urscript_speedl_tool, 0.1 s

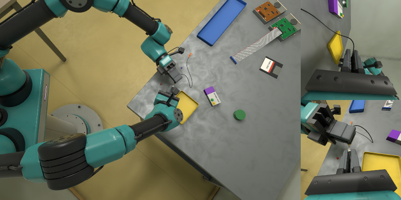R 102 827 283, 37 42 83, 92 0 -40, 7. L 127 806 332, 61 13 -78, -5 -98 -21, 7. Camera 893, 1 96 28, 100 -1 0

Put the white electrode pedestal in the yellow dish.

speedl(in_tool([0.000, 0.000, 0.000, 0.00, 0.00, 0.00]), a=5) # right
rq_move(255) # right
speedl(in_tool([0.024, -0.003, -0.011, 0.00, 0.00, 0.00]), a=5) # left
rq_move(255) # left
